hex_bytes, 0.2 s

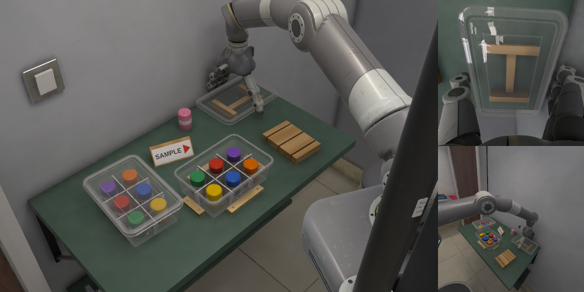R 41 889 1227, 0 100 0, -69 0 73, 152, tips 0 -97 174, 30 93 176, 0 93 177, -30 93 176. Base. Camera 930, -1 67 74, 100 2 0

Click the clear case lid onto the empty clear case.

80080080080080080006180088282D8007C881A8007C38168007BC819800800800
